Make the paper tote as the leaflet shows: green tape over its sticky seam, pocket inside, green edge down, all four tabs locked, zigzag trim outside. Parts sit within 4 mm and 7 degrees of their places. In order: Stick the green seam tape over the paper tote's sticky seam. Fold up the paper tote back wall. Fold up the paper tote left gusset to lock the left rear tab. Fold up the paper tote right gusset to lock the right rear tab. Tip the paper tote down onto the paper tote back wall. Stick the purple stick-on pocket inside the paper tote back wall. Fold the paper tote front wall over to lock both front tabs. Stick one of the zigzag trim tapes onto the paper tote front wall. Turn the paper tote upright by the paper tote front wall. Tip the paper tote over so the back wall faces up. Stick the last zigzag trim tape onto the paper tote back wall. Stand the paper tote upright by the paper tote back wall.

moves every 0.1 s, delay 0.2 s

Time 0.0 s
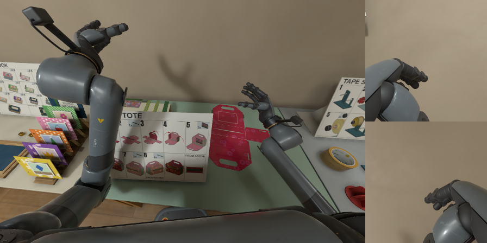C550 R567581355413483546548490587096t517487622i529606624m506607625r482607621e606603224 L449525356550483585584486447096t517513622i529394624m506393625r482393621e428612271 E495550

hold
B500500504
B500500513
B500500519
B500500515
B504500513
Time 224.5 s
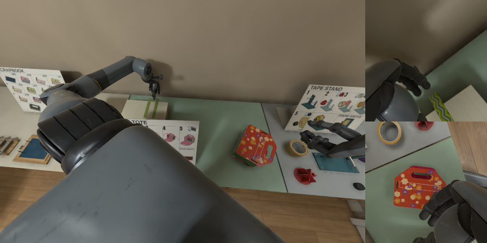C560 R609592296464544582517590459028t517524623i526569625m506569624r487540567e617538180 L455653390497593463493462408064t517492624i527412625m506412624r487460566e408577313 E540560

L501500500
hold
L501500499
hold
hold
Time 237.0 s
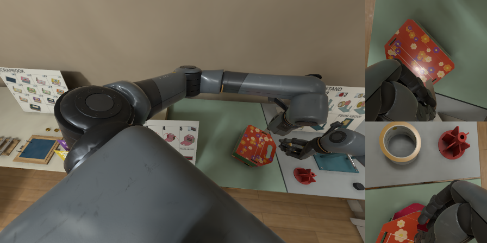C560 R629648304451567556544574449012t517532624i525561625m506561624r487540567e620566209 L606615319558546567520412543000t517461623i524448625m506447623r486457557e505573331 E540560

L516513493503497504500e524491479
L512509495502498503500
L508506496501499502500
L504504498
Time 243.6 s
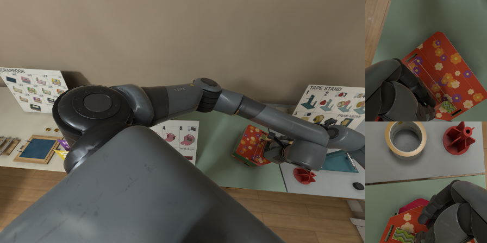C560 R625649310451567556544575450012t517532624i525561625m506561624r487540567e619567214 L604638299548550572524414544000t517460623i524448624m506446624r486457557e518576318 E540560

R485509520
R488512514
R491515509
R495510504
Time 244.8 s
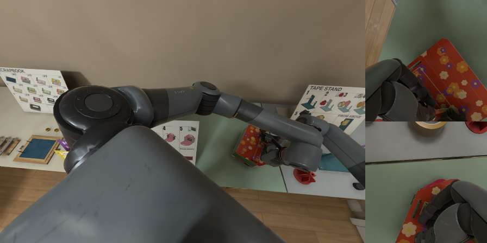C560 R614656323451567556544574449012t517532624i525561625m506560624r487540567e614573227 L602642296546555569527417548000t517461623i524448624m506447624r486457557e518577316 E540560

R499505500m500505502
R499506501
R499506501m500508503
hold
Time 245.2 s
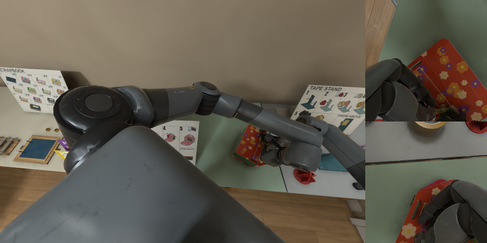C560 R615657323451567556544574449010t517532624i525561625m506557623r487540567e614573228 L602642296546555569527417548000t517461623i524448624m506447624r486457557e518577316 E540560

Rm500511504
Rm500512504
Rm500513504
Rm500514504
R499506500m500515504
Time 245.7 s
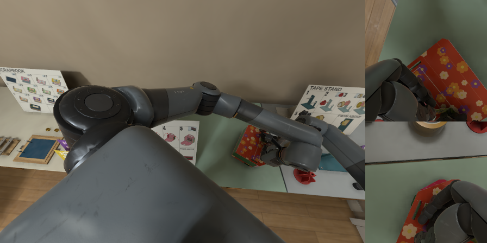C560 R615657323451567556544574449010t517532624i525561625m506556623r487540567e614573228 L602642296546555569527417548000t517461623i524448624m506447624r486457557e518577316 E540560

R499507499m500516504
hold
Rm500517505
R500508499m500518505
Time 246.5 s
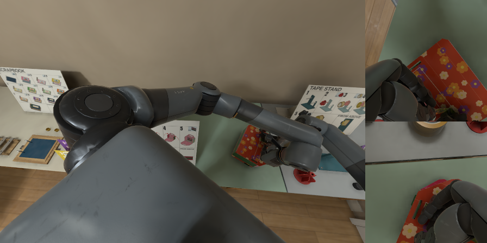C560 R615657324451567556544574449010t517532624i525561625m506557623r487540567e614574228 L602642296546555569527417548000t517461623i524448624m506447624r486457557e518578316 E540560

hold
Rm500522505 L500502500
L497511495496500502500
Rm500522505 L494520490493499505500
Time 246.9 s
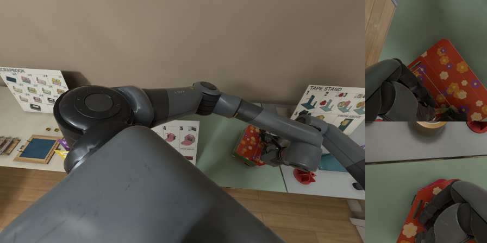C560 R615657324451567556544574449011t517532624i525561625m506558624r487540567e614573228 L602642296546555569527417548000t517461623i524448624m506447624r486457557e518578316 E540560

R500508499m500522505 L494524490492499505500
L496524492492500505500
Rm500522504 L497522495493500505500
L498518496494500504500
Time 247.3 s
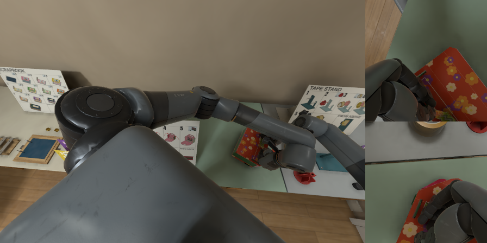C560 R615656324451567556544574449012t517532624i525561625m506560625r487540567e614573229 L600649293543563565531422555000t517461623i524448624m506447624r486457557e518581314 E540560

L500510498
R501509498
R501508498
hold
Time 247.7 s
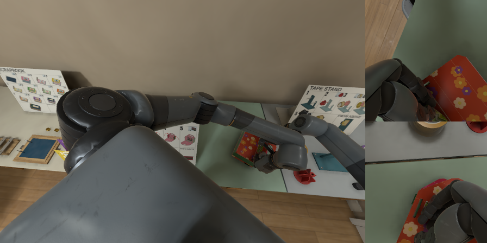C560 R615656324451567556544574449012t517532624i525561625m506561625r487540567e614573229 L598656290539570559535429561000t517461623i524448624m506447624r486457557e517584312 E540560

hold
hold
L503501501
L504502501
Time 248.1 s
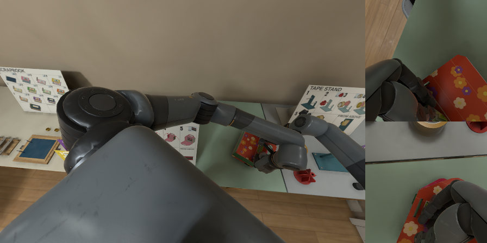C560 R615656324451567556544574449013t517532624i525561625m506562625r487540567e614573228 L598656290540570559535429561000t517461623i524448624m506447624r486457557e517584312 E540560

Rm500519504
hold
L502501501
Rm500518504
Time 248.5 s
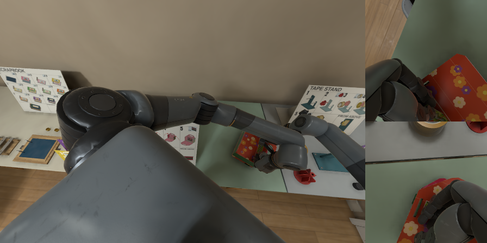C560 R615656324451567556544574449013t517532624i525561625m506562625r487540567e614573228 L599656290540570559535429561000t517461623i524448624m506447624r486457557e518584311 E540560

L502501501t501497499i500503499m500502499
L503500502t500499500i500501500m500501500
L503499502t500501500i500499500m500499500
Rm500517503 L503498502t500501500i500498500m500498500
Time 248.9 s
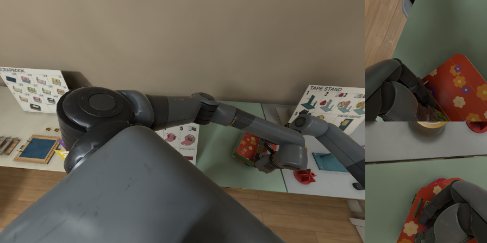C560 R615656324451567556544574449013t517532624i525561625m506562625r487540567e614573228 L599656290540570559535429561000t517461623i524448624m506447624r486457557e517584311 E540560

L503498502t500499500i500499500m500500499
L503499502t500501500m500499500
Rm500517504 L502499502t500505500i501494500m500494500
Lt500509500i501489499m500491500r500502504
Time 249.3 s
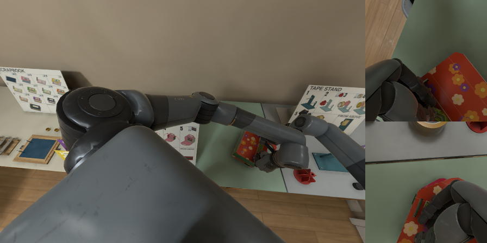C560 R615656324451567556544574449013t517532624i525561625m506562625r487540567e614573228 L599655291540570559535429561000t517462623i524447625m506445624r486457557e518584312 E540560

L501500500t500507500i501487499r500503506
Rm500517504 L500500499i501489499r500502507
L499500497i500495500m500499500r500501506
L499501497i500502501r500500504
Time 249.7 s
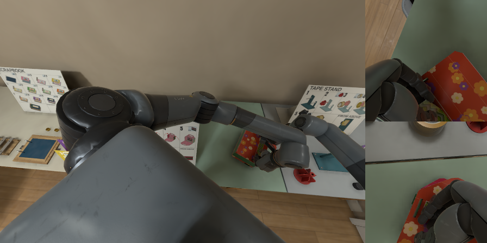C560 R615656324451567556544574449012t517532624i525561625m506561624r487540567e614573228 L600655291540570559535429561015t517469623i525437624m506437624r487459560e517584312 E540560

L498501496
Rm500516504 L498500496i500504501
L498500495i500502500
L497500494
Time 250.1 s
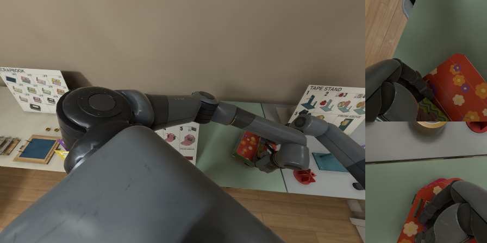C560 R615656324451567556544574449012t517532624i525561625m506561624r487540567e614573228 L599655290540570560535429561019t516470623i525434625m506435625r487460566e517584312 E540560

L497499494m500501499
L498499495
L499501498
hold
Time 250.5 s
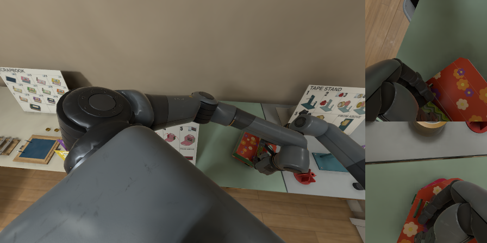C560 R615656324451567556544574449012t517532624i525561625m506561624r487540567e614573228 L598654288540570559535429561017t516470623i525436625m506436624r487460566e517584312 E540560

hold
hold
hold
L499498498t500502500i500498500m500498500
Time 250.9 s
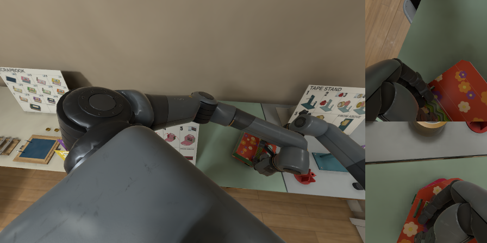C560 R615656324451567556544574449012t517532624i525561625m506561625r487540567e614573228 L597654287540570559535429561017t516470623i525436625m506436624r487460566e517584312 E540560

L496493494t500503500i500497500m500497500
Rm500517505 L496487494
L498483496t500503500i500497500m500497500
L499478498
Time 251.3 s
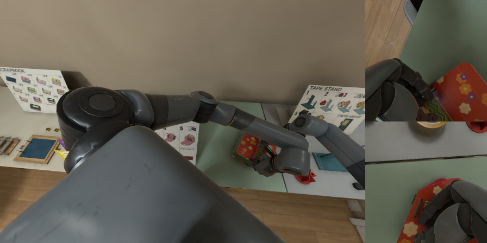C560 R615656324451567556544574449012t517532624i525561625m506561625r487540567e614573228 L596653286540570559535429561021t516472623i525435625m506435624r487460566e516584313 E540560

L500476499
Rm500517503 L501485500e501498502
hold
hold
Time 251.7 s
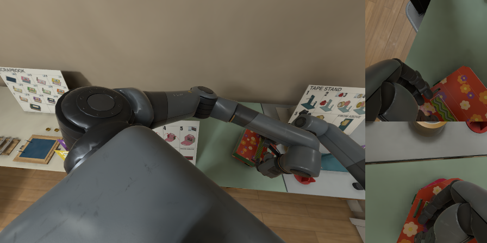C560 R615656324451567556544574449012t517532624i525561625m506561626r487540567e614573228 L595643284540570559535429561026t516474623i525432625m506432624r487460566e517581316 E540560

hold
R502502497 L492480505500506499500t501502500i500499500m500499500
R504496496 L482459510499512498500i500498500m500498500
R505491493m500515503 L478452513499514498500
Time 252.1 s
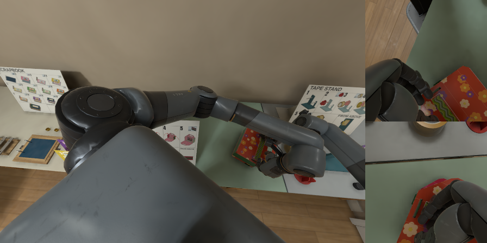C560 R615656324451567556544574449012t517532624i525561625m506561625r487540567e614573228 L595642284540570559535429561026t516474623i525432625m506432624r487460566e517581316 E540560

R506489489501500500500t500499500i500502500m500511501 L477453513500514498500t500502500i500498500m500498500
R511492475504500503500m500502500 L478451512501514497500
R516497462507500506500t500497500i500503500m500491497 L478451511501513497500t500503500i500498500m500498500
R519499453509500507500m500488497 L478451510500513498500
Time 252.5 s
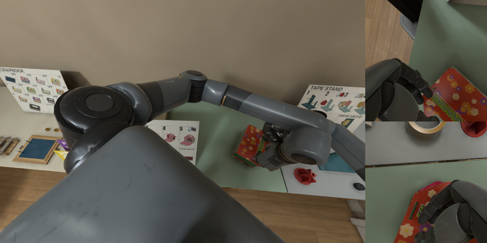C560 R616652320451567556544574449021t517532624i525562625m506577628r487540567e616570223 L586622288553569549543428554030t517476623i526430625m506430624r487460566e507574328 E540560

R519500452509500507500t500497500i500503500m500492498 L479452511500514498500i500498500m500498500e478484518
R518502454508500507500t500497500i500503500m500498499 L478452512500514498500
R516505460508500507500m500500499 L477452514500514497500t500502500i500498500m500498500
R510515474t500495500i500505500m500504500 L476453515500514497500
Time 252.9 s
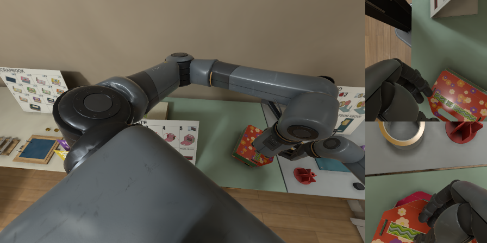C560 R624651302446555563537583458020t517529624i525565625m506567625r487540567e618570203 L576601293566566537550425544035t517479623i526428625m506428624r487460566e497566339 E540560

R505523487502500502500m500504500 L475454516500515497500t500503500i500498500m500498500
R500517496m500503500 L472458518500516497500i500498500m500498500
R500507499 L468463522500517497500t500503500i500497500m500497500
L463469526500518496500
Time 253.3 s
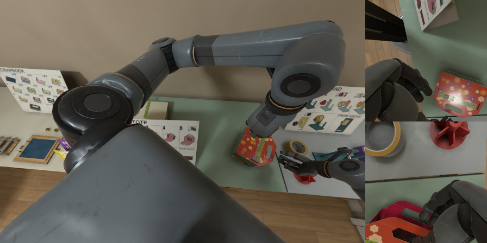C560 R629657290442547567531588465029t517524624i526570625m506570625r487540567e616573193 L566580298575562521555423532039t517481623i526426625m506425624r487460566e485559345 E540560

L459476528500519496500t500503500i500498500m500498500
L457486530501520496500
L456495532502520497500t500503500i500498500m500498500
L457504533504521501500i500498500m500498500
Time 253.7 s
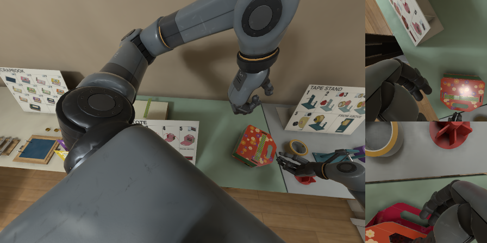C560 R629658289442546567530589465030t517524624i526571625m506571625r487540567e616574192 L551566308582558500557419516044t517484623i526423625m506423624r487460566e463556348 E540560

L459510533507523504500i500497500m500498500e442488480
L461516532508523505500i500498500m500498500e446485477
L461520531508521505500t500502500i500498500m500498500e453486474
L463524530508519505500e459492474
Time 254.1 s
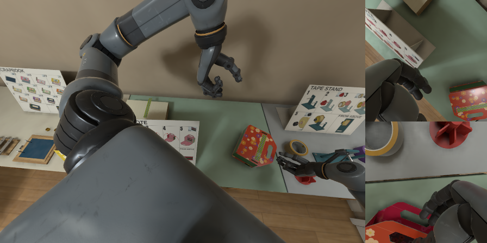C560 R629658289442546567531589465030t517524624i526571625m506571625r487540567e616574192 L532566321578558477558419492049t517486623i527420625m506420624r487460566e434556341 E540560

L464527529508518504500i500498500m500498500e469503476
L466529528507517504500i500499500m500499500e474512478
L467531528506516504500t500502500i500498500m500498500e476506478
L468532527506515504500i500499500m500499500e481505480
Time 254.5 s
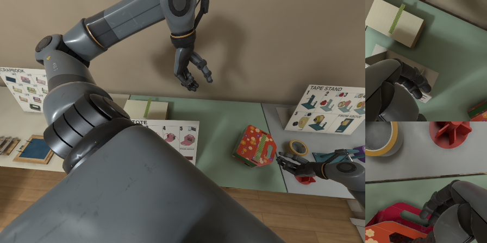C560 R629658289442546567531589465030t517524624i526571625m506571625r487540567e616574193 L515577334564567463557426465053t517488623i527418625m506418624r487460566e416554330 E540560

L468533526506515504500i500499500m500499500e483510481
L469535526506514503500i500499500m500499500
L470536525505513503500t500502500
L470536525505513503500i500499500m500499500
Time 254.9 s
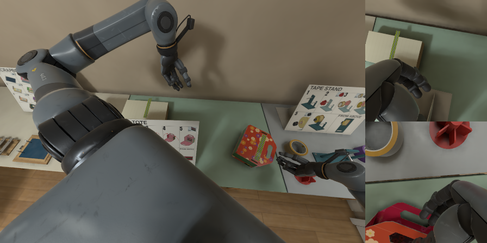C560 R629658289442546567531589465030t517524624i526571625m506571625r487540567e616574193 L499591346550574455550433446056t517489623i527417625m506417624r487460566e407557321 E540560

L470535525506513503500i500499500m500499500
L470535525506513503500i500499500m500499500
L470535524506513503500t500501500i500498500m500498500
L470536524505513503500
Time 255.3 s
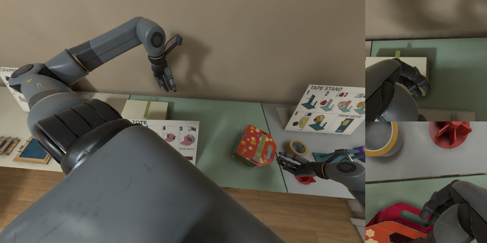C560 R629658289442547567531589465030t517524624i526571625m506571625r487540567e616574192 L485607357537579452540439431058t517491623i527416625m506416624r487460566e403562314 E540560

L470536524505513503500t500502500
L471535525506513503500i500499500
L471535524506514503500i500499500m500499500
L470535524506514503500e501512496
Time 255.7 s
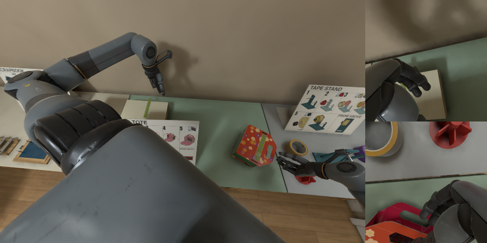C560 R629658289442546567531589465030t517524624i526571625m506571625r487540567e616574193 L471623368524584452527446420061t516492623i527414625m506414624r487460566e401564310 E540560

L470535524506513503500t500501500i500499500m500498500
L471535524506513502500i500499500
L471535524506513502500t500502500i500498500
L471536524506513503500m500499500
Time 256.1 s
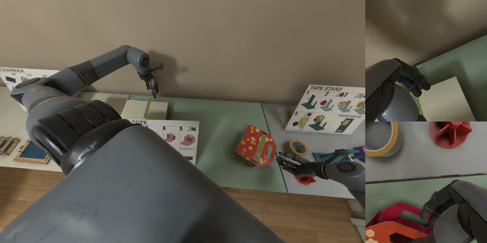C560 R629658289442547567531589465030t517524624i526571625m506571625r487540567e616574193 L457639378510589455512454412063t516493623i527413625m506413624r487460566e401569309 E540560

L473533523505512503500
L483520514503508501500
L495506505
L501499500501500500500
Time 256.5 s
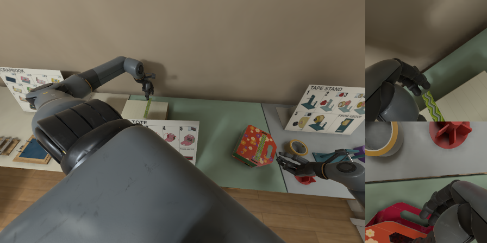C560 R629658289442547567531589465030t517524624i526571625m506571625r487540567e616574193 L444654389498592461496461408066t516495623i527412625m506412624r487460566e404575310 E540560

hold
R500498500i500499500m500499500
R495485503499500499500
R489473506498500498500t500504500i500497500m500497500
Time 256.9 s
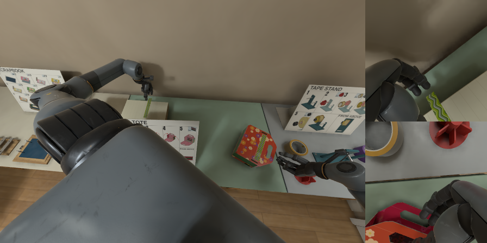C560 R629658289442547567531589465030t517524624i526571625m506571625r487540567e616574193 L442656390497592462493462408066t516495623i527412625m506412624r487460566e405575310 E540560

R478479511495499496500t500505499m500498499
R467492515492499493500t501512497i500495499m500495498r500500498
R461498519491499492500t500504500i500495500m500495500r500500501
R462500520491500492500t500502501i500495500m500497501r500500501
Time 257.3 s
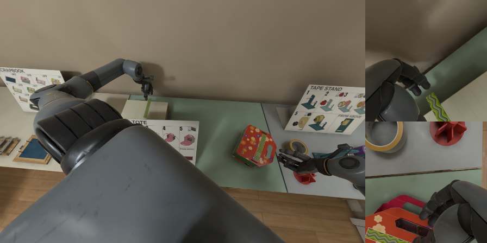C560 R624651292444551565534586462025t517526624i525568625m506568624r487540567e618569192 L442656390497592462493462408067t516495623i527412625m506412624r487460566e405575310 E540560

R470502516492500494500t499500501i500496500m500497501r500500501
R478504512494500496500t500502500m500499500
R485508508t501511497i500495499m500494498r500500497
R490511505t500502500i500499500m500499500r500500499
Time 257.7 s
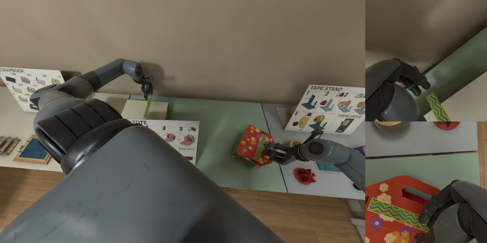C560 R608651299450565557543576451015t517531624i525562625m506564625r487540567e620567202 L443656390497592462493462408067t516495623i527412625m506412624r487460566e405575310 E540560

R495509502t500506498i500497499m500497499r500500499
Rt499495501i500502501m500501501r500500502
hold
Rr500500501
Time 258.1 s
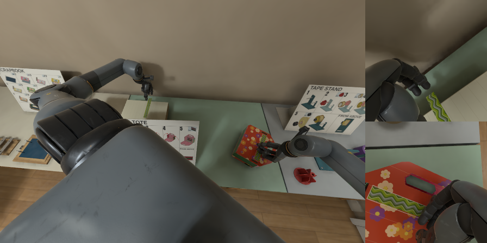C560 R603655302451567556544574449006t517537623i525559624m506560624r487540565e619569207 L443655390497592462493462408067t516495623i527412625m506412624r487460566e405575310 E540560

hold
R500500500
R500502500
hold
R500502500
